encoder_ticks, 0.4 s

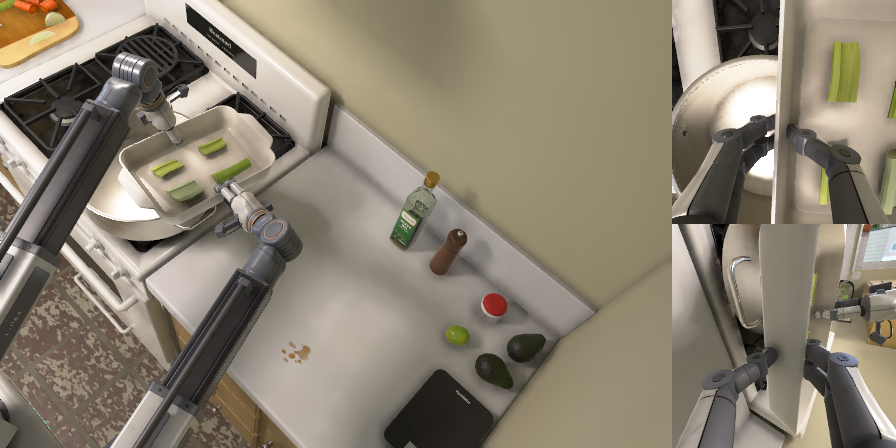R joints -16 94 213 57 -69 -77, 698 221 226, 16 86 -48, 1 49 87, 9, tips 0 -15 146, 12 11 147, -12 11 148. L joints 23 103 260 6 -91 60, 717 431 217, 23 -1 -97, -12 -99 -2, 0, tips 0 9 144, 12 -8 146, -12 -7 146. Torso joints 703. Camera 255 -333 1272, 46 27 -84, 68 -72 14
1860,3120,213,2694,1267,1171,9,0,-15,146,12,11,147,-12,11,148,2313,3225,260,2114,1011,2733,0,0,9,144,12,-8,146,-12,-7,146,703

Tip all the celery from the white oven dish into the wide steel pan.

1797,3149,223,2608,1373,1176,0,0,10,133,12,-6,139,-12,-7,138,2361,3239,263,2162,1096,2694,0,0,-10,134,12,8,138,-12,8,139,704
